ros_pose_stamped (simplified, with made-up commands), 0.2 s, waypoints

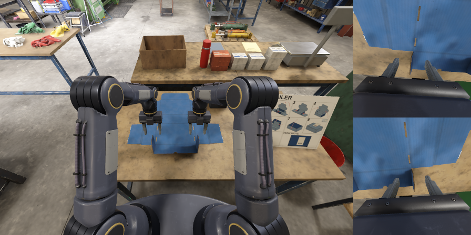R 484 -114 97, -30 -1 -95, 1 -100 0, 65. L 483 128 97, -29 0 -96, 1 -100 0, 66. Base. Head 0 50. Camera 51 0 737, 64 0 -77, 0 -100 0
right_pose: {position: {x: 0.4836, y: -0.1141, z: 0.0971}, orientation: {x: 0.989, y: 0.005, z: -0.151, w: 0.003}}
right_gripper: {position: 0.0654}
left_pose: {position: {x: 0.4830, y: 0.1282, z: 0.0971}, orientation: {x: 0.989, y: 0.003, z: -0.149, w: 0.001}}
left_gripper: {position: 0.0664}
base: {forward: 0.0000, left: 0.0000, turn_left: 0.000}
head: {pan: -0.002, tilt: 0.873}

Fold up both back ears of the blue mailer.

right_pose: {position: {x: 0.5062, y: -0.1227, z: 0.1116}, orientation: {x: 0.997, y: 0.005, z: -0.081, w: -0.001}}
right_gripper: {position: 0.0892}
left_pose: {position: {x: 0.5045, y: 0.1365, z: 0.1116}, orientation: {x: 0.997, y: 0.002, z: -0.080, w: 0.004}}
left_gripper: {position: 0.0898}
base: {forward: 0.0001, left: -0.0001, turn_left: 0.000}
